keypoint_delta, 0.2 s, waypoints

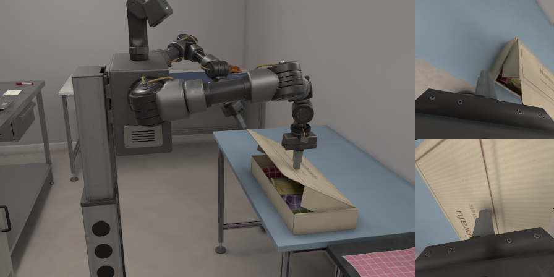R 315 595 1366, -1 100 7, -99 0 -17, 0. L 157 584 1794, 52 86 0, 46 -28 -84, 0. Base. Camera 776, 0 34 94, 100 1 0

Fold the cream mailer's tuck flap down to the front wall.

R500500500 L505481489495504492486508496 B500500500
